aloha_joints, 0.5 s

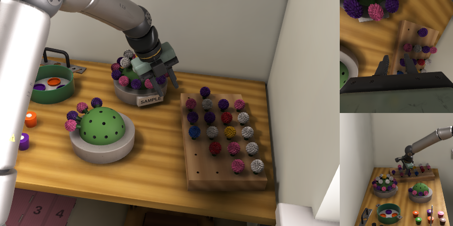R joints 4 40 -12 87 -16 41 -29, 648 -200 132, 16 -36 -92, 43 -81 39, 38. Torso joints 537. Camera -218 -307 736, 78 9 -62, 14 -99 4
[0.065, 0.693, -0.210, 1.513, -0.287, 0.719, -0.502, 0.34, 0.537]

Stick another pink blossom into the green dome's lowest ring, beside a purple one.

[0.490, 0.736, 0.039, 1.464, -0.035, 0.474, -0.747, 0.34, 0.537]
